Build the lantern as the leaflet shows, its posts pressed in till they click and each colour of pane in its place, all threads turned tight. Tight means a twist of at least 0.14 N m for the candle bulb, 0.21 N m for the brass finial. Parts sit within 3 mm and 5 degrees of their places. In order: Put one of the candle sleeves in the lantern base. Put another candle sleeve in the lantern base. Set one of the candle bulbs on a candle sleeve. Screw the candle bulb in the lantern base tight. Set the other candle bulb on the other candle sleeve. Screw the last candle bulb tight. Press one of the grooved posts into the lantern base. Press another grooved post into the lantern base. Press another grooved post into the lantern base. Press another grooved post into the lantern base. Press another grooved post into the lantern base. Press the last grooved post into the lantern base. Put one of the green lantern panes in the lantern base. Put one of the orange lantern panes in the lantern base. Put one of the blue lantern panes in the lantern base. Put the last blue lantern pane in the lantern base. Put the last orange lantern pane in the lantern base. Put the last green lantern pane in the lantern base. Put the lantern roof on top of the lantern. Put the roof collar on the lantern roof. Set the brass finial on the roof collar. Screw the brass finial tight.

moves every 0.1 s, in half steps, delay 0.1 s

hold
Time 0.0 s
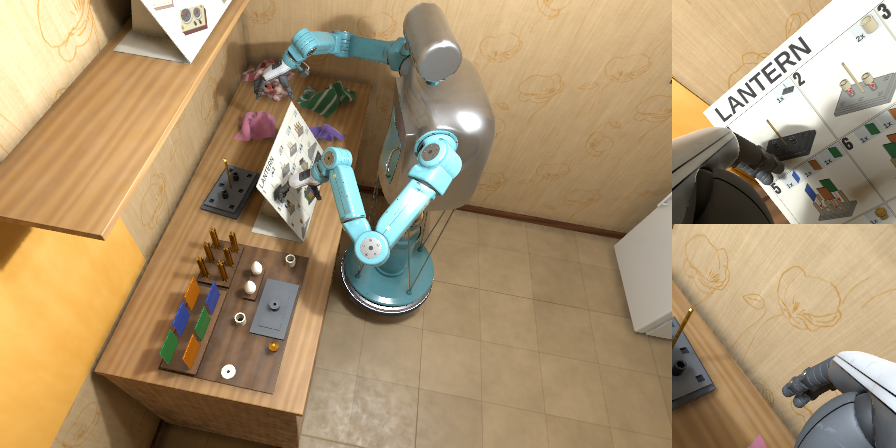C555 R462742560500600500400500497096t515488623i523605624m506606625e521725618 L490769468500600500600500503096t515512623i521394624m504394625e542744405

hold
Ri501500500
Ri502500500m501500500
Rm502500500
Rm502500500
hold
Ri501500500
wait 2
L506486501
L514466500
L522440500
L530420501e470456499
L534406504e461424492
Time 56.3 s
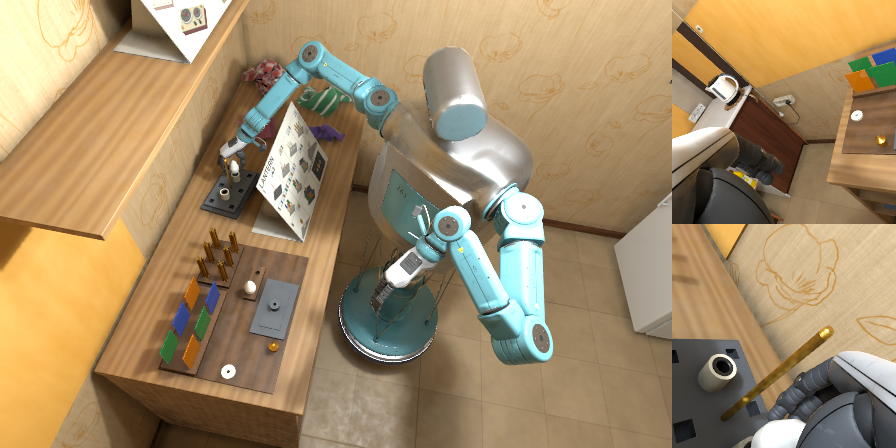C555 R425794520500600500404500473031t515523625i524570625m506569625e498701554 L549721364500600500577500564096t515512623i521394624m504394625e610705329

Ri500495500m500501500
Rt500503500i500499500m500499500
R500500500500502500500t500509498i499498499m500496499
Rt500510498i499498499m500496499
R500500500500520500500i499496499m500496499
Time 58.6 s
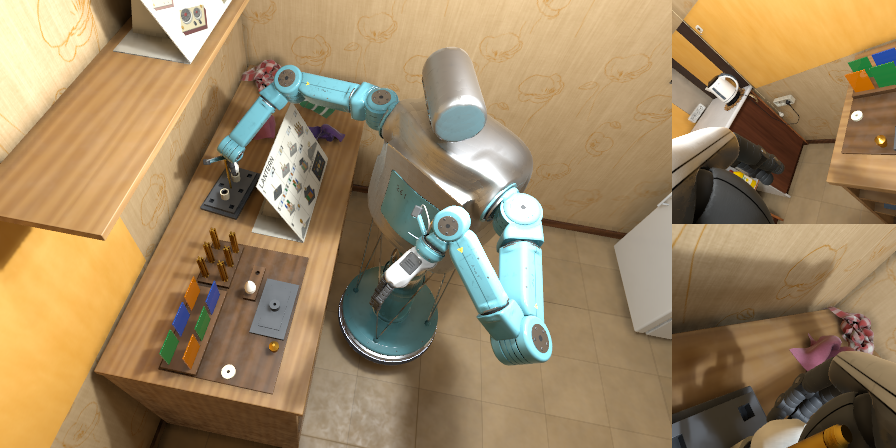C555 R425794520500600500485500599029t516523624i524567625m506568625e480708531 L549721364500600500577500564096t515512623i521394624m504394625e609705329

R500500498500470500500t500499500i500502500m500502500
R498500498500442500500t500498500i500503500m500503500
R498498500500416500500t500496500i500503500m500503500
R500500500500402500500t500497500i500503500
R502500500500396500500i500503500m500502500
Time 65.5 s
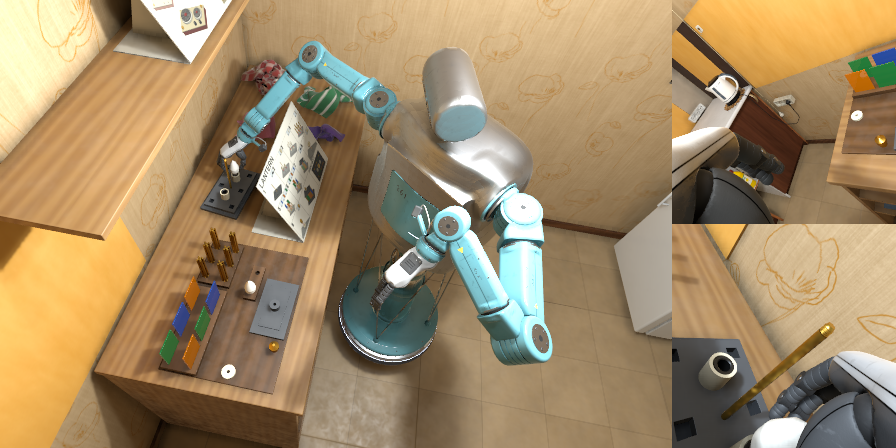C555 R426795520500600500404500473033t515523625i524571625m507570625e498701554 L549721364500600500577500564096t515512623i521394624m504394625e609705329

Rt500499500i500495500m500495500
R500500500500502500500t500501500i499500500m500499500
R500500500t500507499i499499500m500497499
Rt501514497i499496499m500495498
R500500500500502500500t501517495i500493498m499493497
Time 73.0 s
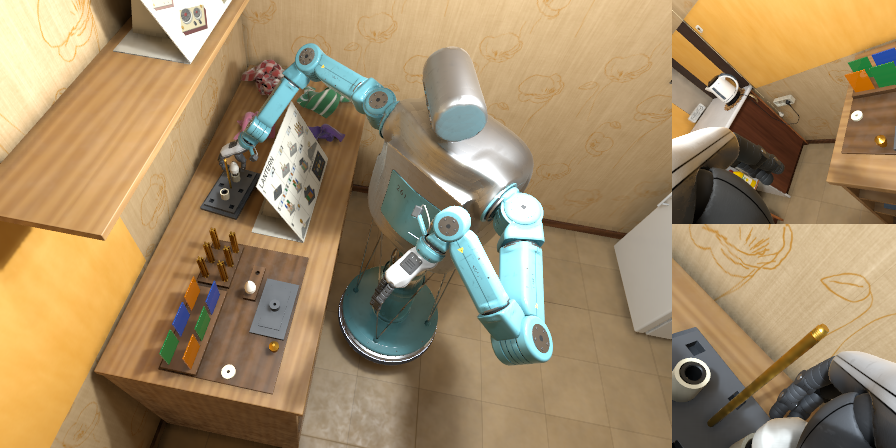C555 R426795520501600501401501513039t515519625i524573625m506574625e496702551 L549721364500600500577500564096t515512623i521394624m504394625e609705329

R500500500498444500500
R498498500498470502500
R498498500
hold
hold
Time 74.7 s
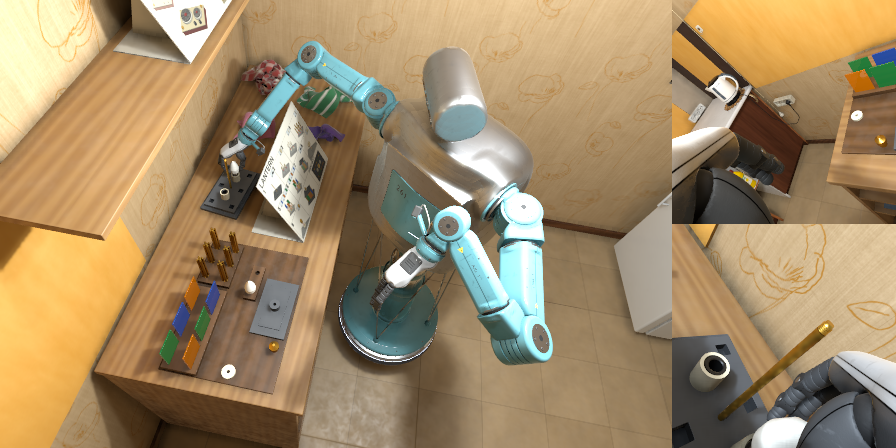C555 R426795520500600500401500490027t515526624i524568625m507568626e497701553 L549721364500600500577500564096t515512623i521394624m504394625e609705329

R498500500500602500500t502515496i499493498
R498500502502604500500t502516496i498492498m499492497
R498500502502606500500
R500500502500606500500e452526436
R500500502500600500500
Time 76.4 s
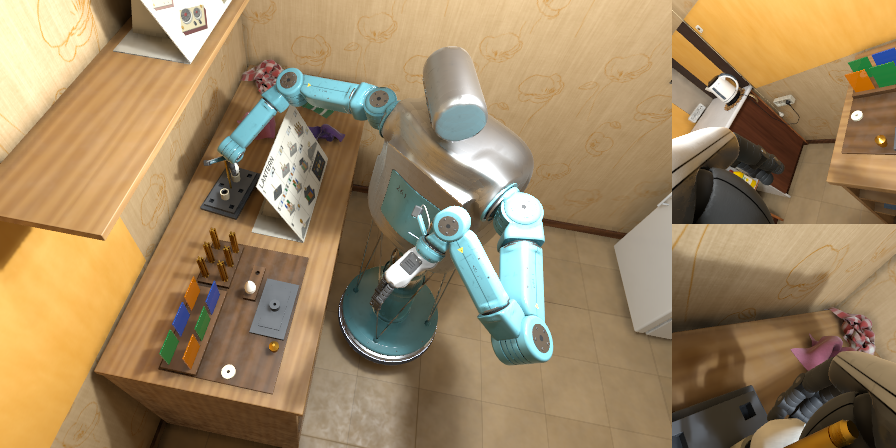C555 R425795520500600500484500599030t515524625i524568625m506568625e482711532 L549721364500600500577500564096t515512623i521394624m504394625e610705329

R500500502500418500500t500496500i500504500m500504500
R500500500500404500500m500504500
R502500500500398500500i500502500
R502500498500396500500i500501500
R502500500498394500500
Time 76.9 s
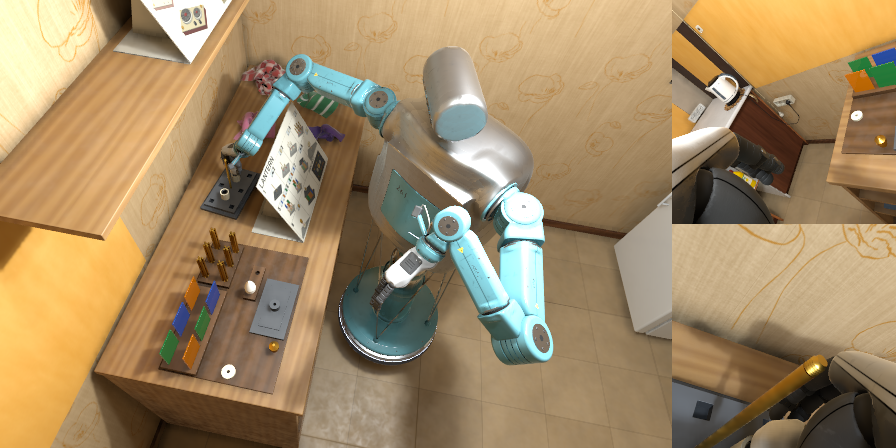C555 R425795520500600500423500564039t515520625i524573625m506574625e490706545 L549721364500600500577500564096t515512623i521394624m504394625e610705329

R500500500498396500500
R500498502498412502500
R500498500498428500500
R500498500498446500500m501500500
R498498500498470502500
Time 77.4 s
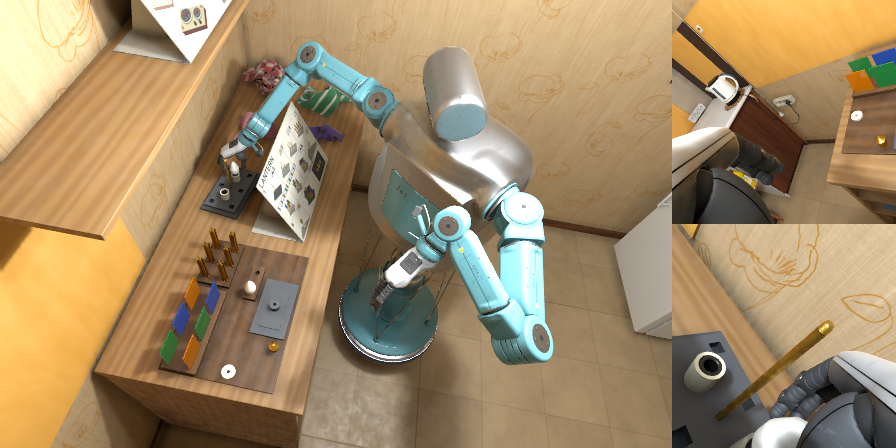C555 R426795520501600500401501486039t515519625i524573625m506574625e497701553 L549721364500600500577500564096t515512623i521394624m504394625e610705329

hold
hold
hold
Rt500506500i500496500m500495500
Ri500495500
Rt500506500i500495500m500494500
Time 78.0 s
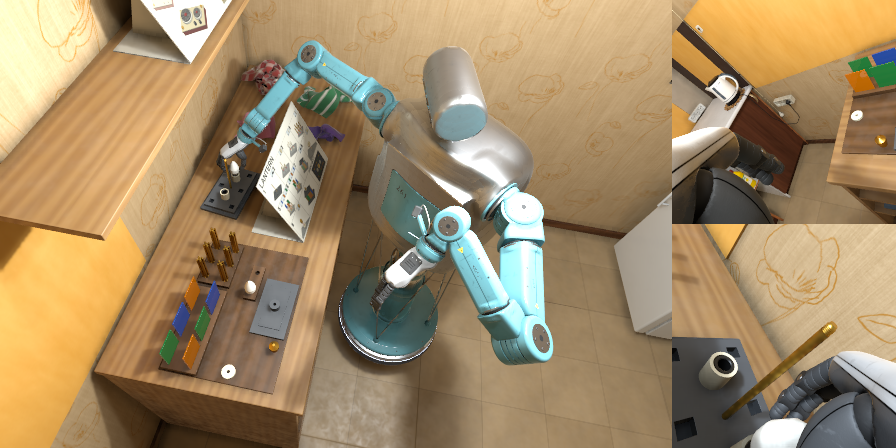C555 R426795520500600500404500473037t515520625i524573625m507573626e497700553 L549721364500600500577500564096t515512623i521394624m504394625e610705329

Rt500506500i500495500m500494500
Rt500500499i500495500m500499500
Rt500505499i500498500m500498499
Rt501511497i499497499m499495498
R500502500500506500500t501517496i499494498m499492497
R500502500500526498500t501517496i499493498
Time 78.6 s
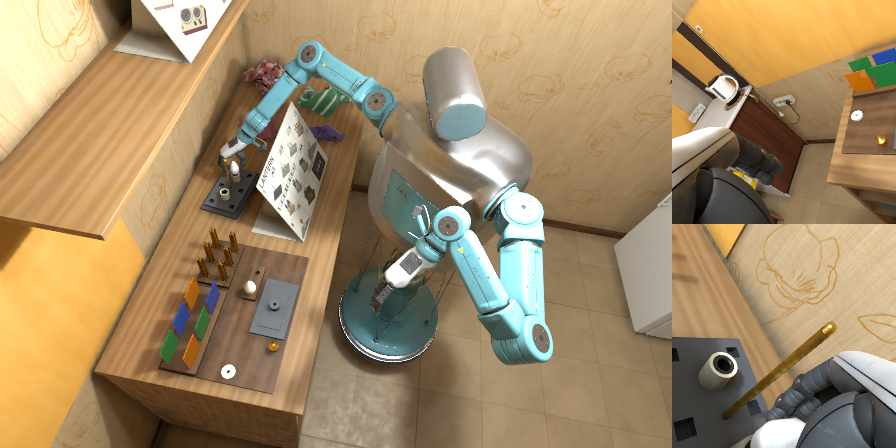C555 R425795520500600500404500473029t515524625i524567626m507568626e497700553 L549721364500600500577500564096t515512623i521394624m504394625e610705329

R500500500500548498500t501517496i499493498m500492497
R500500500502572500500
R498500500502590500500
R498500502500602502500
R498500502500606500500
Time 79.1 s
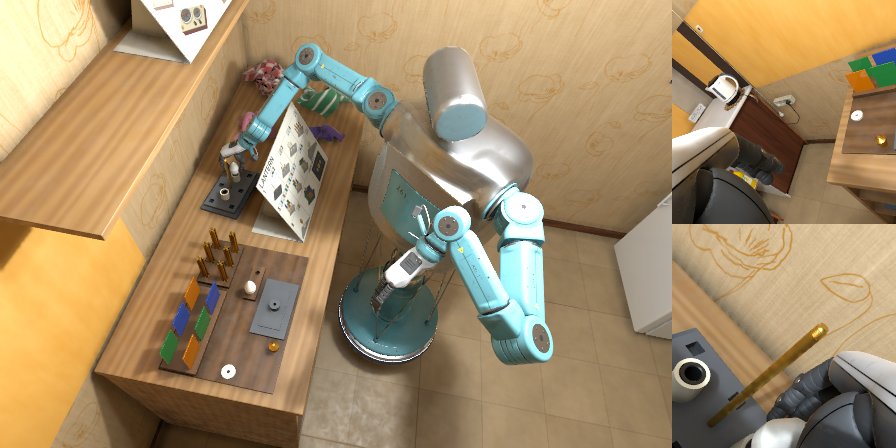C555 R426795520501600500401500512026t515526624i524567625m506568625e495702551 L549721364500600500577500564096t515512623i521394624m504394625e610705329

R498500502500606500500
R500500502500606500500
R500500502502600500500e458528436
R500500502502590498500
R500500502502562498500
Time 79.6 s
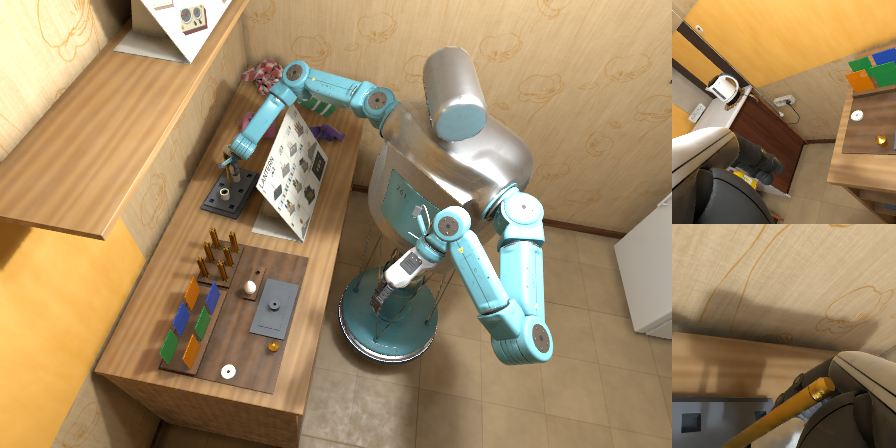C555 R425795520499600499458500591026t515526624i524567625m507568625e485710537 L549721364500600500577500564096t515512623i521394624m504394625e610705329

R502500502500528500500
hold
hold
Rt502515496
Rt501507498i499497499m500497499
Rt500499500i500501500m500501500
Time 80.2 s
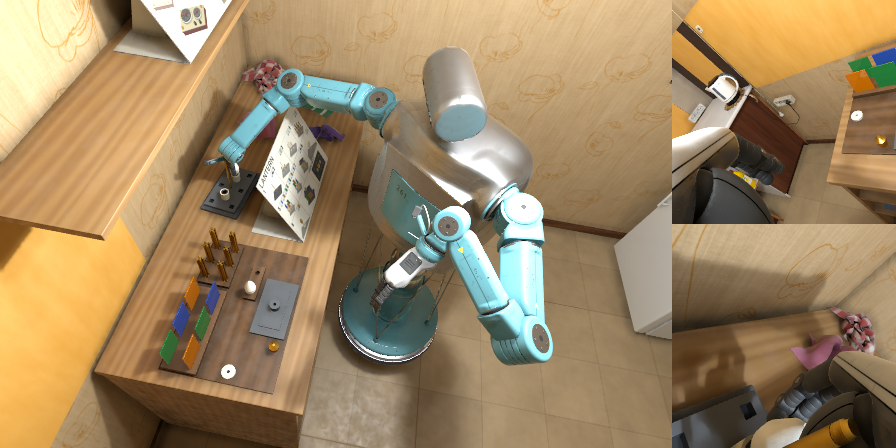C555 R425795520499600500485500599027t515525625i524567625m507567625e482712532 L549721364500600500577500564096t515512623i521394624m504394625e609705329

R500500500500494498500
R500500500500470500500t500499500i500502500m500502500
R500500500500442500500t500499500i500502500m500502500
R500500500500418500500t499497500i500504500m500504500
R500500500500404500500t499495500i500504500m500504500
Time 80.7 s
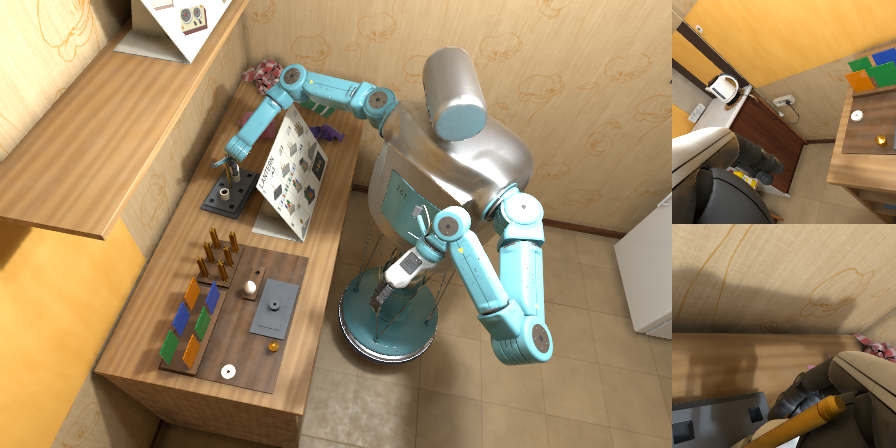C555 R425795520500600500458500591032t515522625i524569625m507570625e484711536 L549721364500600500577500564096t515512623i521394624m504394625e609705329

R500500498500396500500t500497500i500504500
R502498498500394500500t500499500i500502500
R502500500498394500500
R502500500498398500500
R500498500498412500500
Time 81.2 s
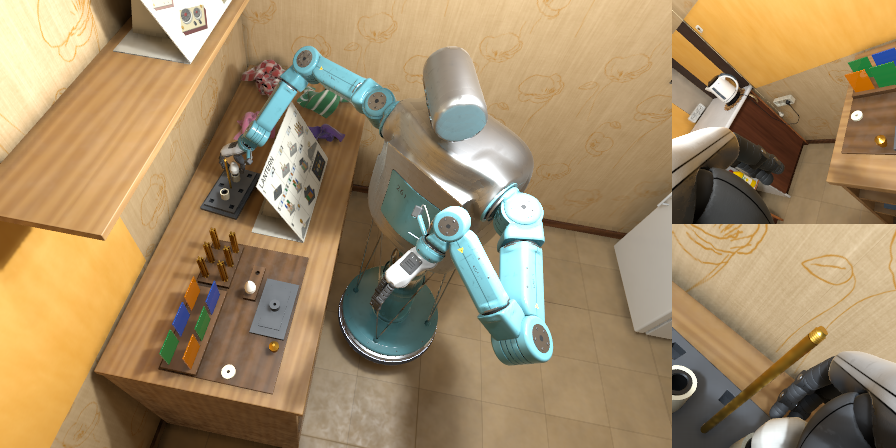C555 R426796520501600501402501521039t515519625i524574625m507574625e494703550 L549721364500600500577500564096t515512623i521394624m504394625e610705329

R500498500498428500500
R498498500498446502500
R498498500498470502500
hold
hold
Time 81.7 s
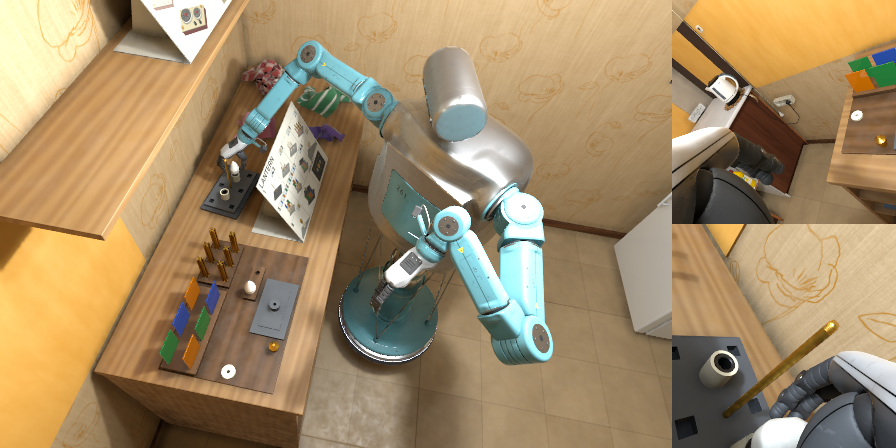C555 R426795520500600500404500473039t515519625i524574625m507574625e497700553 L549721364500600500577500564096t515512623i521394624m504394625e610705329

hold
Rt500506500i500496500m500495500
hold
Rt500506500i500495500m500495500
Rt500506500i500495500m500495500
Rt500500499i500495500m500499500
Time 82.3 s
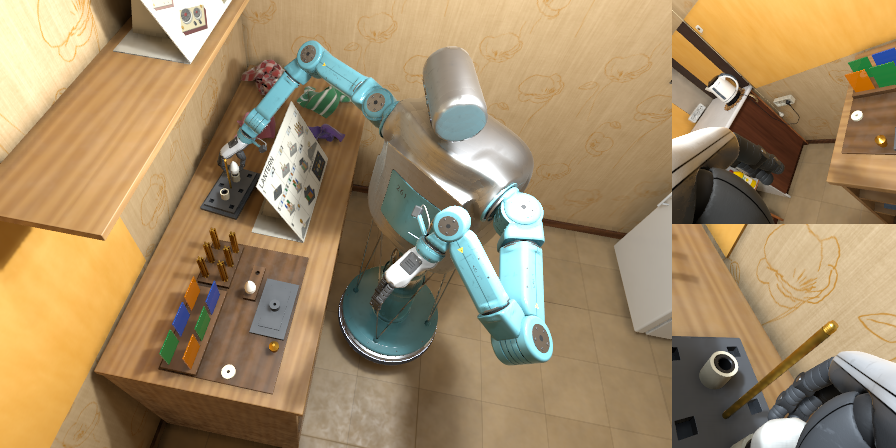C555 R426795520500600500404500473030t515524625i524569625m507569626e497700553 L549721364500600500577500564096t515512623i521394624m504394625e609705329

Rt500506499i499499500m500497499
Rt501516496i499495498m500493497
Rt502526492i498490497m499489495
R500500500500502500500t503528491i498488497m499487495
R498500500500506500500
R500500500500526500500
R500500500500550500500
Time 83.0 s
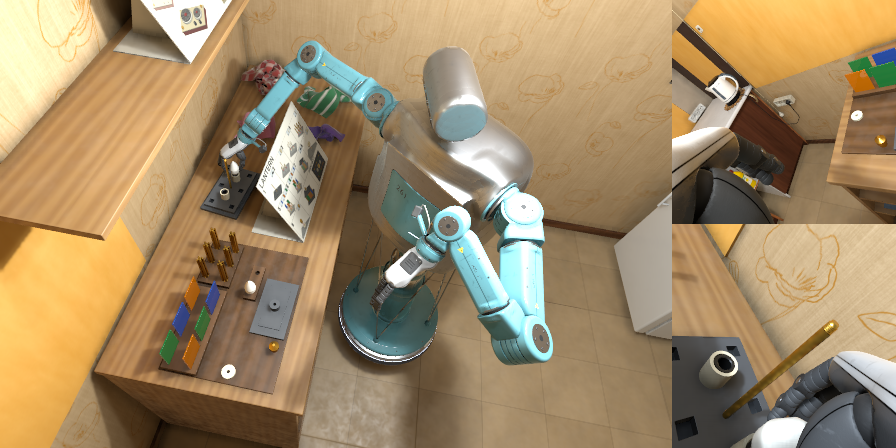C555 R426795520500600500403500475026t515526624i523567625m506568625e497700553 L549721364500600500577500564096t515512623i521394624m504394625e609705329

R498500500500574500500i499488496
R498500500500592500500
R498500500500604500500
R498500502500606500500
R498500502502606500500
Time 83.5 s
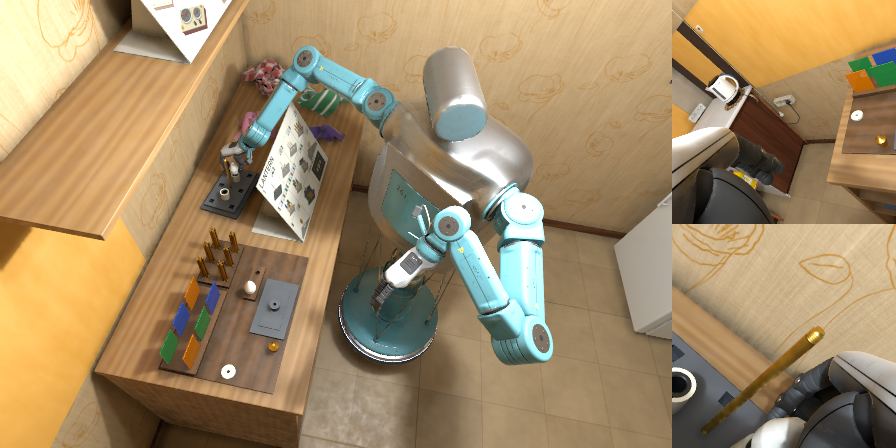C555 R426795520500600499405500531026t515526624i524567625m506568625e493704549 L549721364500600500577500564096t515512623i521394624m504394625e609705329

R498500502502606498500
R498500502500600498500e458530436
R500500502500588500500
R500500502502558500500
R500500502502526498500
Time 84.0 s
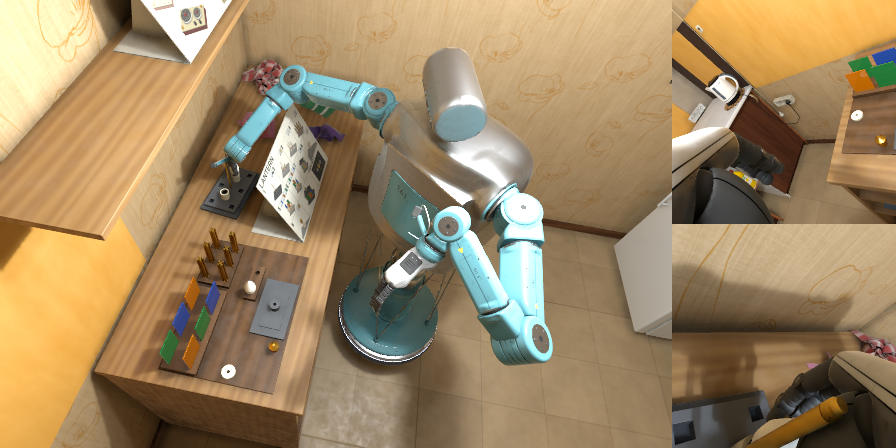C555 R425796520500600499467501594026t514526625i524566625m506567625e483712534 L549721364500600500577500564096t515512623i521394624m504394625e609705329

hold
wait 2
Rt503517496i499493499m500493498
Rt500503500i500499500m500499500
Rt500499500i500501500m500501500
R500500500500496500500t500499500i500502500m500501500
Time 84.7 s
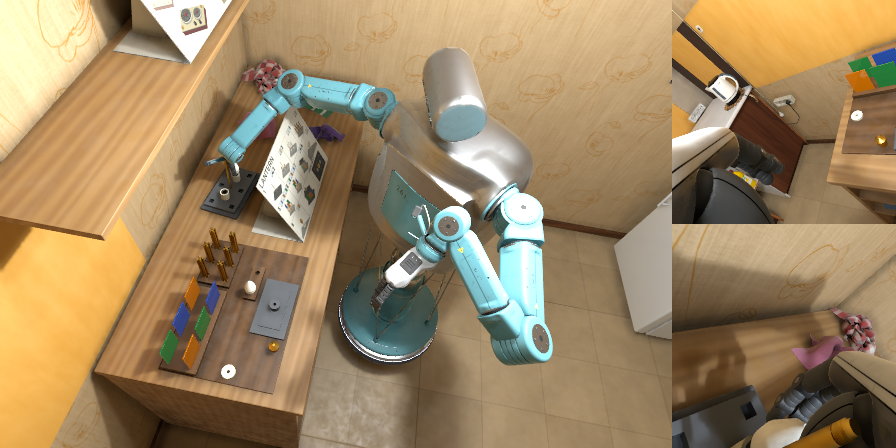C555 R425795520500600500484500599028t514524625i525567625m506568625e482713532 L549721364500600500577500564096t515512623i521394624m504394625e609705329

R500500500500472500500t500499500i500502500m500502500
R500500500500442500500t500499500i500503500m500503500
R500500502500418500500t500495499i500505500m500506500
R502500500500404500500t501495499m500503500
R502500500500396500500t501497499i499503500m500502500
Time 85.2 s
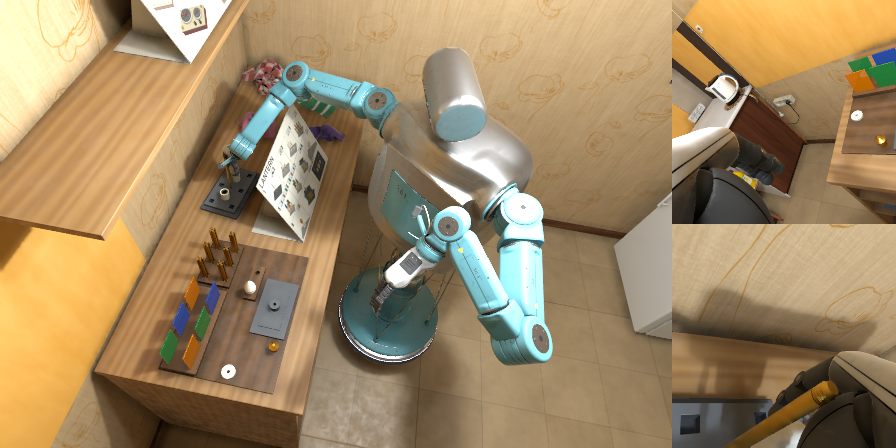C555 R425795520500600500443500583037t514520625i525572625m506573625e486710539 L549721364500600500577500564096t515512623i521394624m504394625e609705329

R502500498500394500500t501500500
R502500498498394500500
R502500498498396500500
R502500502498410500500
R502500502498426500500
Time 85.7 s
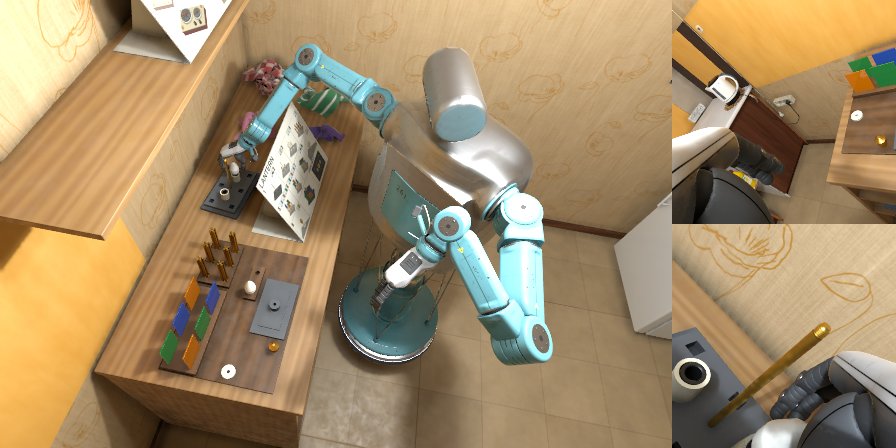C555 R426796520500600500400500505040t515519624i524574625m506574625e495702551 L549721364500600500577500564096t515512623i521394624m504394625e609705329

R500500500498446500500
R496498500500472502500
R498498500500490502500
R500500500
hold
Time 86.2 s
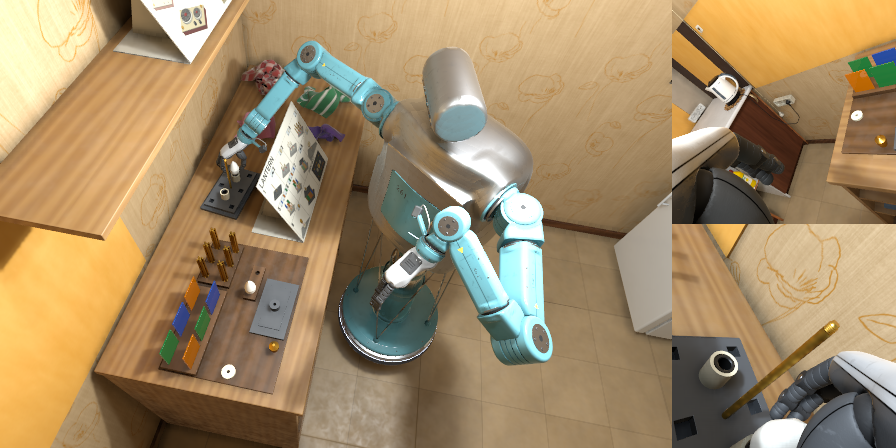C555 R425795520500600500404500472040t515519624i524574625m506574625e497700553 L549721364500600500577500564096t515512623i521394624m504394625e609705329

Rt500502500i500499500m500498500
Rt500505500i500496500m500495500
Rt500505500m500495500
Rt500505500i500496500m500495500
Rt500501500i500496500m500495500
R500500500500502500500t500499500i500496500m500497500
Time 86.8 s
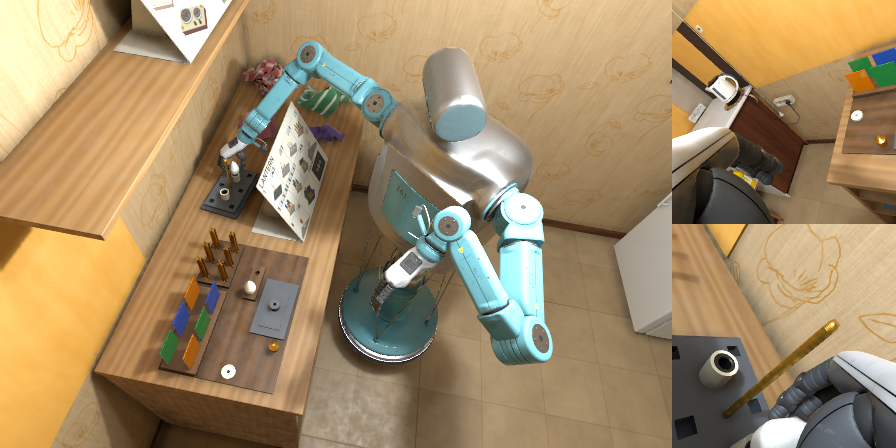C555 R426796520500600500404500473031t515524624i524570625m506569626e497700553 L549721364500600500577500564096t515512623i521394624m504394625e609705329

Ri500495500m500500499
Rt501509498i500498499m500496498
Rt502520495i499494498m500491497
Rt502522494i499491497m500489496
R500500500500502500500t501517496i499492498m500490497
R500500500500520498500i499491498
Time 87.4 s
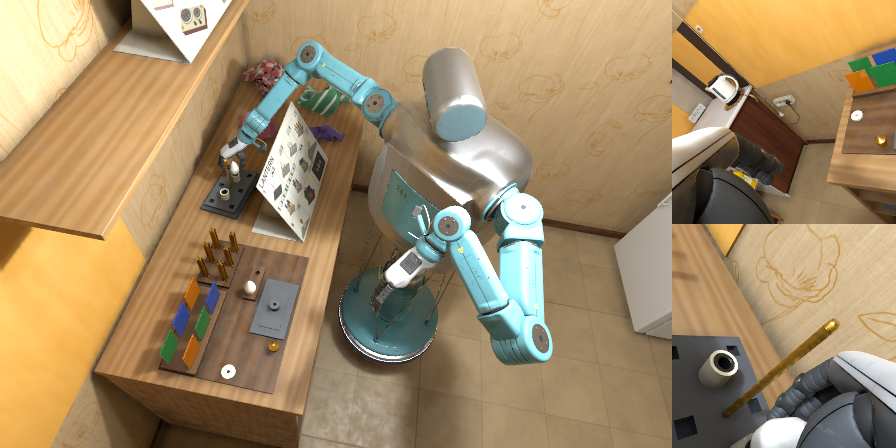C555 R426796520500600500404500473027t515526624i524567625m507567625e497700553 L549721364500600500577500564096t515512623i521394624m504394625e609705329

R500500498500546498500
R500500500500570500500t502519495m499489496
R500500500500586502500t504521494i498491497m499488495
R500500502500592500500t507524493i498490497m499486495
R498500502500590500500t508525492
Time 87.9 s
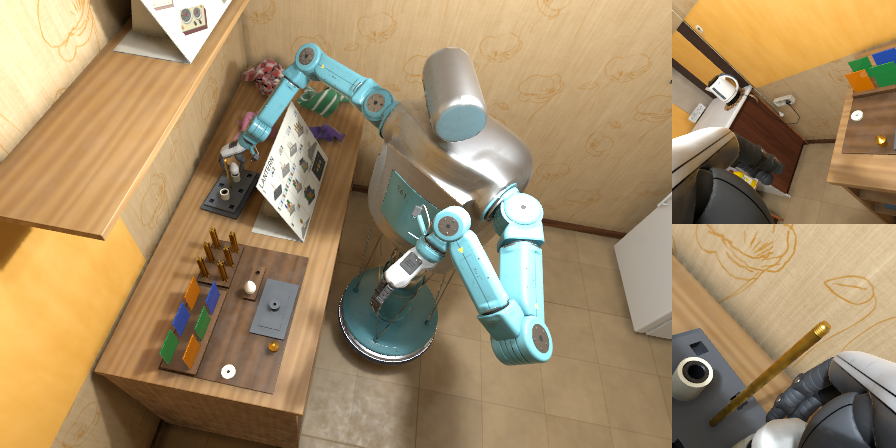C555 R425796520500600500400500509026t511526624i525566625m507567625e495702551 L549721364500600500577500564096t515512623i521394624m504394625e609705329

R500500502502582500500t510525492i498490497m499486494
R500498504502572500500t512525492m499485494
R502498504500560498500t515525492
R500498502500550500500
R498498496500532500500t516524492i497489496m499489495
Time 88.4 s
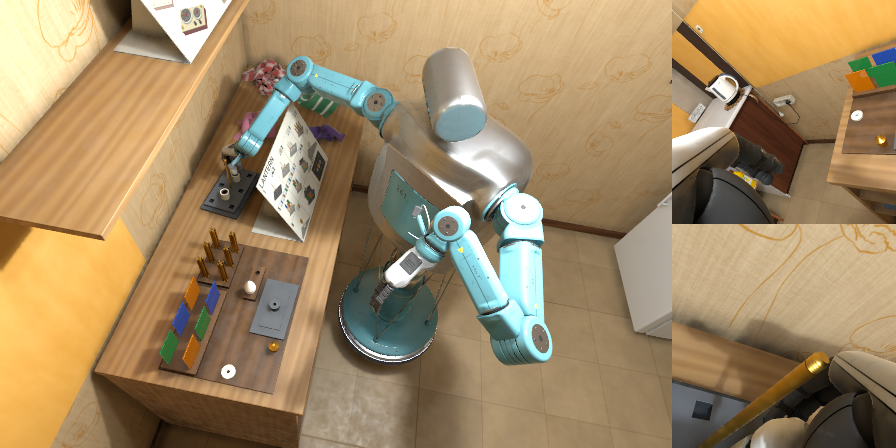C555 R426796521500600500434500576023t507527623i525566625m507565625e489709543 L549721364500600500577500564096t515512623i521394624m504394625e609705329

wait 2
Rt512520494i497489497m499493497
Rt506508499i499495499m500497499
Rt500499500i501500500m501500500
R494494494i500501500m501501500
R494480494t501499500i500502500m500502500
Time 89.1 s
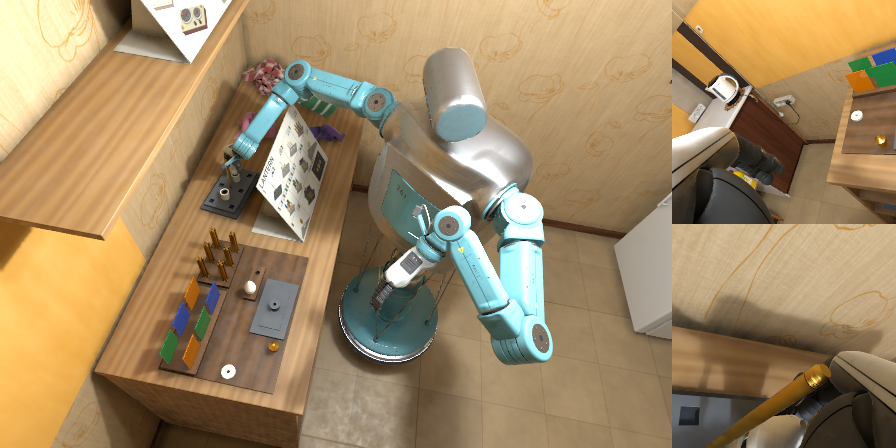C555 R426796521500600500446500584023t507527623i525567625m506564624e487711541 L549721364500600500577500564096t515512623i521394624m504394625e609705329

R496458494t502498500i500502500m500502500
R498430494t502496500i500504500m500504499
R500412494500500500500t505490500i499510500m500511500
R498404480t505489501i499511500m500513501
R496406462t505492501i499507500
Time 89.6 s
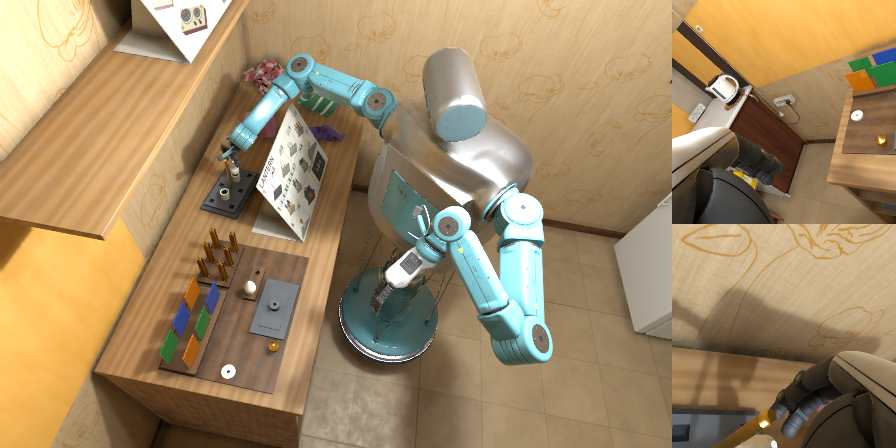C555 R425783520500600500446500584036t509521623i525573625m507571624e489706544 L549721364500600500577500564096t515512623i521394624m504394625e609705329

R496418436
R496436416t502499500e470500462
R496456402e458508440
R494468396t501500500
R496484392500498500500
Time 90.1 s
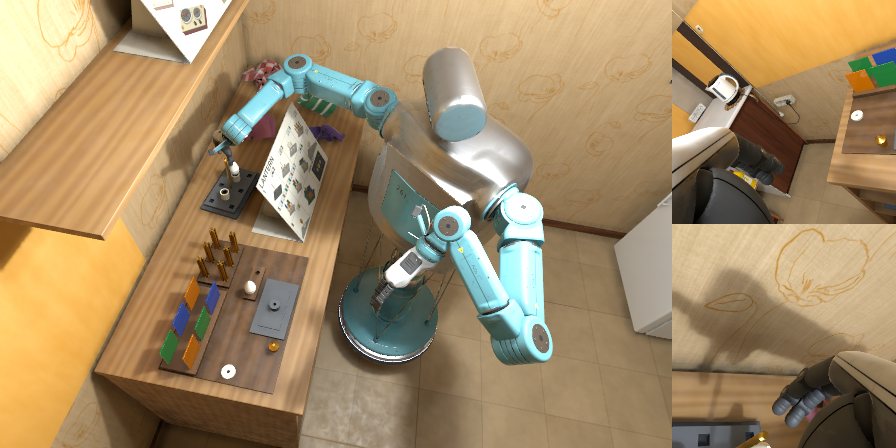C555 R424763503500600500446500584052t514513624i524580625m507580625e484705538 L549721364500600500577500564096t515512623i521394624m504394625e609705329

R496492390500494500500
R500498390500488500500
R504502390500484500500
R510504392500478500500
R516506392500476500500e484506430
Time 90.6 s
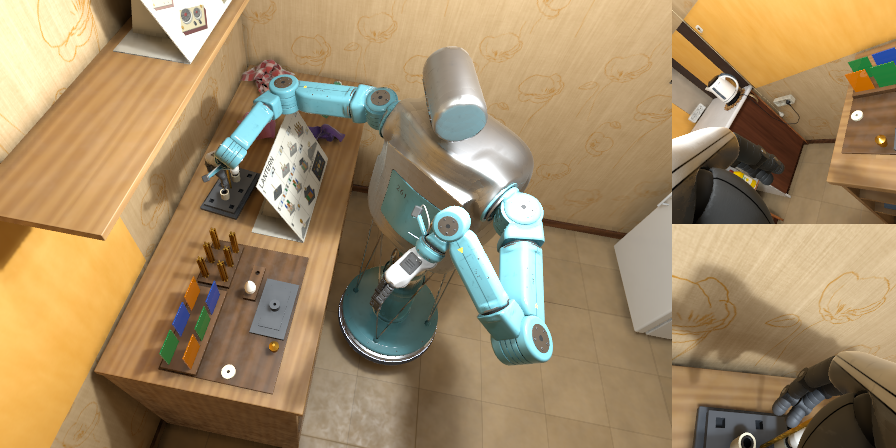C555 R424761474500600500440500580052t515513624i524580625m507580625e475710518 L549721364500600500577500564096t515512623i521394624m504394625e609705329

R524510394500474500500e488504434
R528512394500474500500
R534516396500474500500
R538518400500474500500
R544522404498474500500
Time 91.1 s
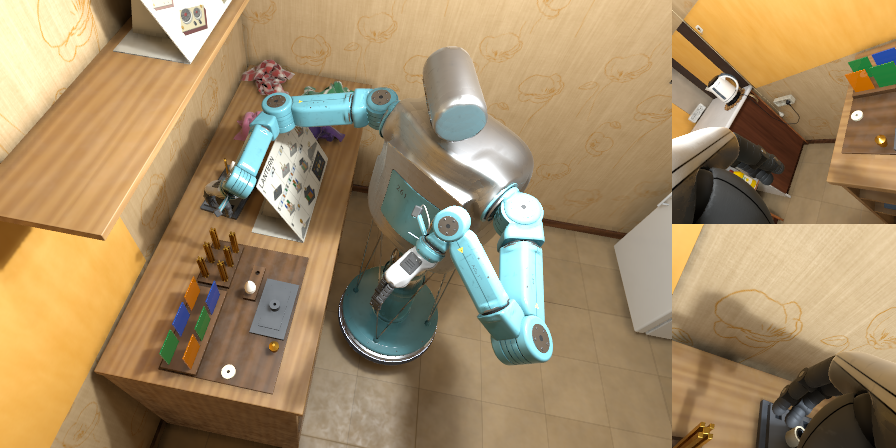C555 R430764446500600501424500565052t515513624i524580625m507580625e472712499 L549721364500600500577500564096t515512623i521394624m504394625e609705329

R548522404498474500500e504510436
R552526406500474500500
R552530408500472500500
R550538412498468500500
R548544418498466500500
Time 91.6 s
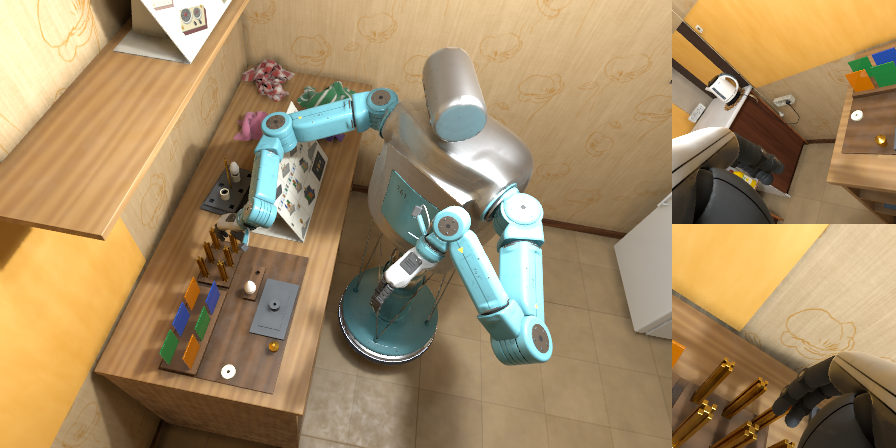C555 R443770422500600501410500545052t515513624i524580625m507580625e474716483 L549721364500600500577500564096t515512623i521394624m504394625e609705329

R542554428500464500500
R534562440500464500500e516522468
R522580460498472500500e516528480
R512592478498482500500
R504586492
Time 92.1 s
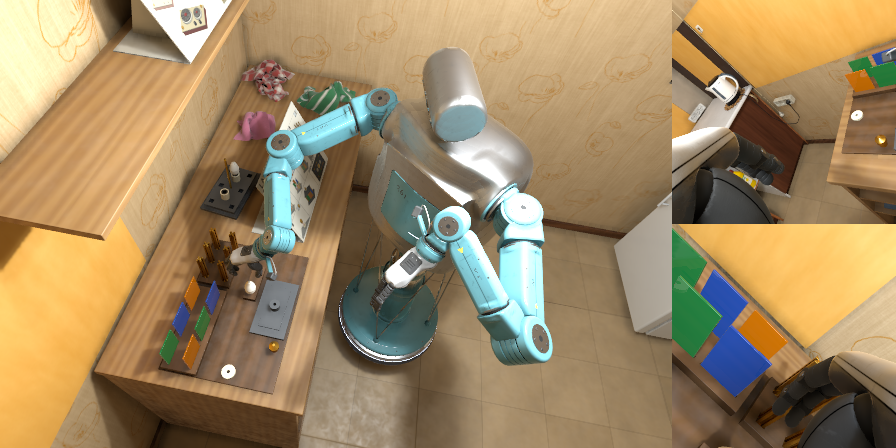C555 R452786404500600501401500516052t515513624i524580625m507580625e479723472 L549721364500600500577500564096t515512623i521394624m504394625e609705329

R500568498
R500552500
R500540502
R500522502
hold
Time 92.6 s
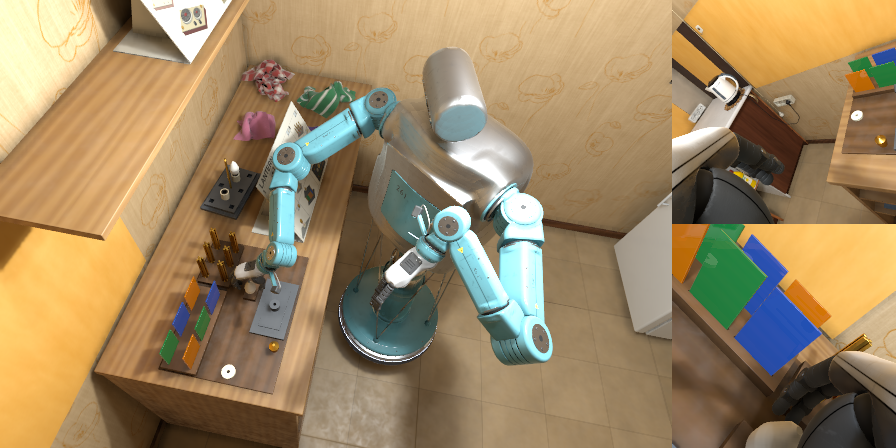C555 R453803403500600500401500513052t515513624i524580625m507580625e483731470 L549721364500600500577500564096t515512623i521394624m504394625e609705329

R500500500
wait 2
Rt500505500i500495500m500495500
R498500500
Rt500505500i500495500m500495500
R498500498t500504500i500496500m500495500
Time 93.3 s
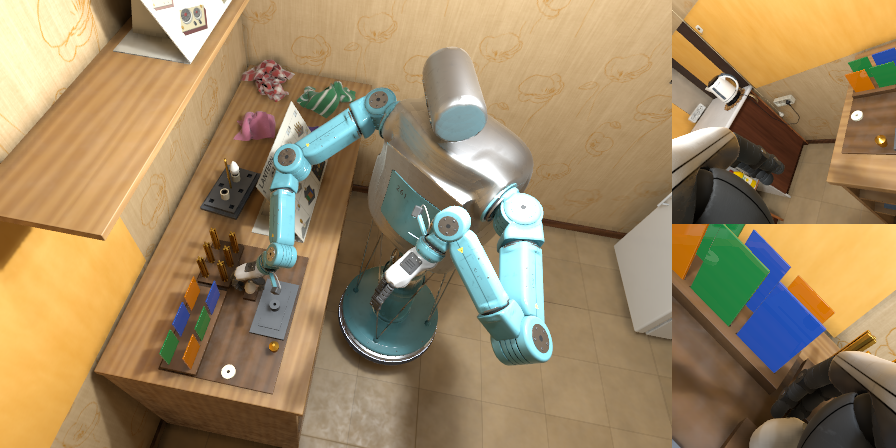C555 R453804403500600500401500513044t515517624i524576625m507576625e483732470 L549721364500600500577500564096t515512623i521394624m504394625e609705329

R500500498t500504500i500496500m500495500
Rt500504500i500496500m500495500
Rt500504500i500496500m500495500
Rt500504500i500496500m500495500
Rt500504500i500496500m500495500
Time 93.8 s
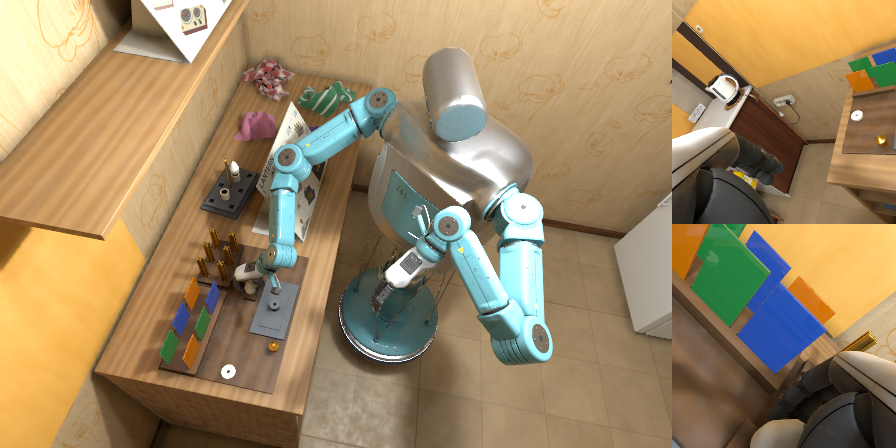C555 R453804403500600500401500513032t515522624i524569625m507568625e484732469 L549721364500600500577500564096t515512623i521394624m504394625e609705329

Rt500499500i500496500m500501500
Ri500496500m500501500
Rt500504499i499500500m500497499
Rt501513498i499498499m500493498
Rt501514498i499497499
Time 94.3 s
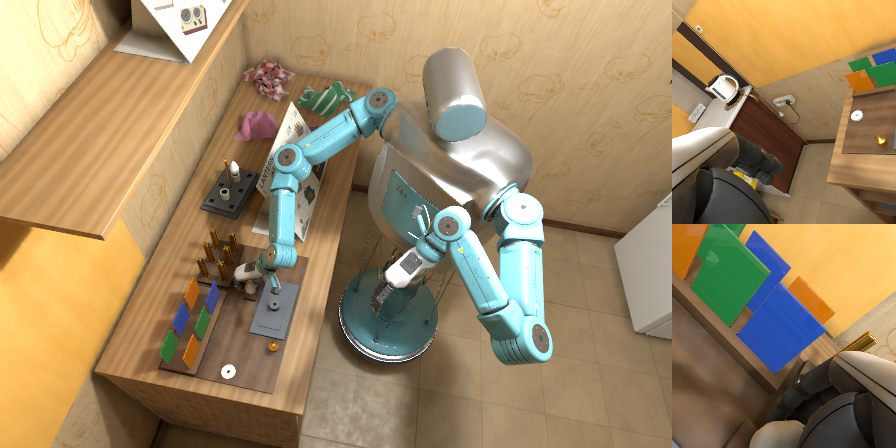C555 R453804403500600500401500513029t515522624i524567625m507567625e484732469 L549721364500600500577500564096t515512623i521394624m504394625e609705329

Rt501514497i500495499m499493498
R500498500i499494499
R500482500m499492497
R500464500t501514497i499493498
R498442502500496500500e480468514
